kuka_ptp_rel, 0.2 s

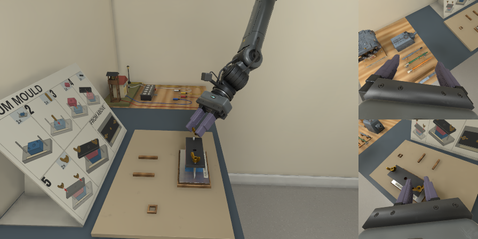R joints 46 75 -113 114 20 -6 -127, 357 -264 113, 58 52 -62, 67 -74 0, 31. L joints -38 43 38 127 -65 -12 -139, 358 389 248, 57 -35 -74, -64 -75 -14, 94. Torso joints 723. Base. Camera 396 308 432, 2 -89 -45, -100 -3 2

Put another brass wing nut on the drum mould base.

R: PTP_REL {A1 -0.54, A2 -1.08, A3 0.18, A4 -0.85, A5 1.60, A6 0.21, A7 -0.15}
R: GRIP(0.0)
